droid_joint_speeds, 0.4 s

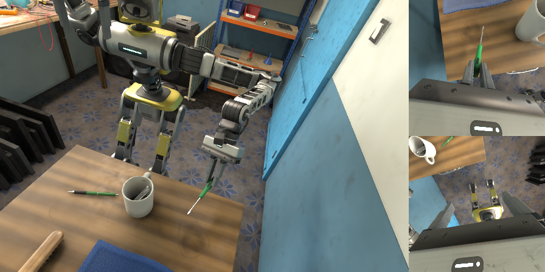R joints 154 2 -114 68 -25 102 -122, 341 16 391, 0 0 -100, 0 -100 0, 110. L joints 113 96 -109 117 77 -61 0, 435 436 97, 58 -1 -82, -33 -92 -23, 15. Torso joints 398. Camera 808 440 593, -73 -11 -67, -29 94 16

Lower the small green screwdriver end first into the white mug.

[0.00, 0.00, 0.00, 0.01, 0.00, 0.00, 0.00, 0.00, 0.29, -0.86, 0.09, -0.27, 0.11, -1.02, -0.36, 1.00, 0.001]
